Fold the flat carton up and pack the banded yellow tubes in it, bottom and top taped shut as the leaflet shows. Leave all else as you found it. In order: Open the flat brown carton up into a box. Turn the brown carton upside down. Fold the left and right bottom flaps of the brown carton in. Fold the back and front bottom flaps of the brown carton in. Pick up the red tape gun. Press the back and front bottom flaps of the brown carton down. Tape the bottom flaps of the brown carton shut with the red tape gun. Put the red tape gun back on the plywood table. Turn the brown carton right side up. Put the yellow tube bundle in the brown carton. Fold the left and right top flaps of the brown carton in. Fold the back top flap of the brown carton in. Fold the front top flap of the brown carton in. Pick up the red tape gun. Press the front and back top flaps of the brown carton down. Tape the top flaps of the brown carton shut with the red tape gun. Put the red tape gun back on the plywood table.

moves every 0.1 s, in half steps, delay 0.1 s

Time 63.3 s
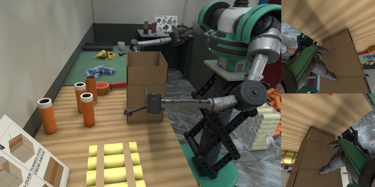C528 R502605522513505401529595509093t515493624i521601626m504601625r488601622l472601604e568568598 L513608439488496599470405493093t516507625i521399626m504399625r487398622l472400605e596577394

R508488514486500572500t500499500i500501500m500501500 L500478488488500572500t499501500i500499500
R506486514490498570500 L500478488486502570500
R504484514496494570500t500499500i500501500m500502500r500501500l500501500 L500478488481506566500t500501500i500499500m500499500r500499500l500498499
R502482512508486568500 L500478490473514563500
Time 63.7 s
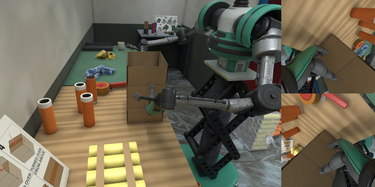C528 R503603525511503401479598500094t515492624i521601626m504601625r488601622l472601604e581567608 L513604436491500600521402502094t515508624i521398625m504399625r487398622l472400605e608578390

R502480508519478564500t500499500i500502499m500502500r500502500 L502478492465520559500t500502500i500499500m500498500r500498500l500498499
R500476508525476563500t500499500l500501499 L504476494459524557500
R502474508527476563500t500498499i500502499m500502500r500502500l499502499 L504474492457524555500t500502499i500498499m500498500r500498500l500498499
R504474508529476563500e511462524 L506474494459524555500
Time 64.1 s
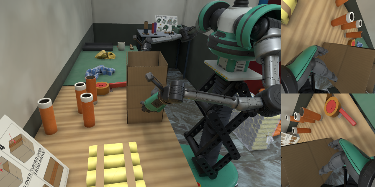C528 R504600527520521404436577503096t515491624i521602625m504603625r488603622l473600604e586563612 L513600434500521598562423516096t515510624i521398625m504397625r487397622l472398604e614577388

R506474506529476561500t500499500i500502500r500502500l499504498e508460522 L506474494459524555500t500501500i500497499m500498500r500498500
R506476506529476561500t500499500m500501500e512460522 L508478496459524555500
R506476506527474561500e514462520 L506476494459524555500t500501500i500495499m500498500r500498500l500499499
R506476506527472561500i500501500m500502500r500501500e512458520 L508476496459526555500
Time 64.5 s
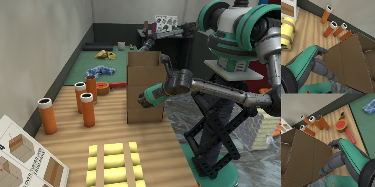C528 R505596529519550416408540502096t515490624i521605624m504605625r488606622l472604603e589555617 L515596433503550587589460520096t515511624i521398625m504395625r487394622l472396603e619574385

R506476504527470559500t500499500m500501500 L508476496461528553500t500501500e524486489
R504476502525460551500 L506478498465540545500
R502476502523450541500 L502476498469552535500
R498478502523442533500 L498478500471560529500
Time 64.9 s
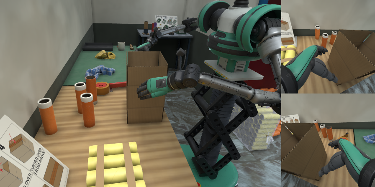C528 R506592531512572432401500483096t515488623i521605625m504606625r487607622l472604602e591548620 L516591431497572569600500504096t515511623i521395624m504394625r487393622l473399604e623571383

R498478500523438529500 L498478500473562525500
R500478498523436527500 L500478502471564525500
R502478500523436527500 L502476502471564525500
R504476500525436529500 L504476502471564523500
